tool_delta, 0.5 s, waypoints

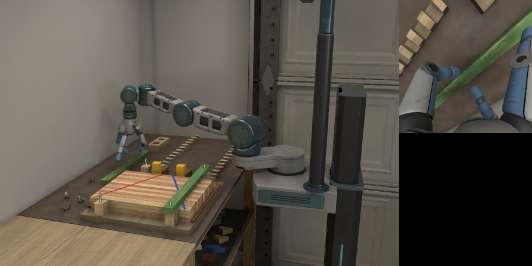R -309 605 1834, -2 100 5, -95 -4 32, 36, tips 0 -29 157, 123 0 139, 0 26 156, -123 0 139. Base. Camera 679, 0 27 96, 100 1 0

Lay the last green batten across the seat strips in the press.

R522513545504504500507t500498501i502500498m500504501r498500499 B500500500
